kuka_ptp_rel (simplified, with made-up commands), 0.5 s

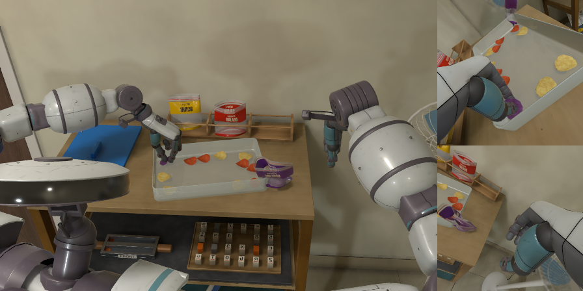R joints 147 71 -91 107 -94 72 -153, 741 -372 227, 0 0 -100, 98 20 0, 41, tips 22 28 154, 30 89 154, 6 88 154. L joints 131 49 -97 90 113 -57 -36, 812 178 28, -1 3 -100, -34 94 3, 0, tips 22 -48 153, 25 -68 155, 9 -54 89. Torso joints 284. Camera -256 -485 947, 75 33 -58, 38 -93 -4

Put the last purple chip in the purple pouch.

R: PTP_REL {A1 -0.09, A2 0.07, A3 -0.06, A4 0.05, A5 -0.04, A6 -0.11, A7 0.00}
R: GRIP(40.2)
L: PTP_REL {A1 1.40, A2 -0.45, A3 -0.63, A4 -0.19, A5 0.78, A6 -0.36, A7 0.37}
L: SET_thumb({thumb_x 0.2, thumb_y 1.0, thumb_z 0.5})
L: SET_middle({middle_x 0.0, middle_y -0.6, middle_z -5.6})
SET_torso({t1 1.1})
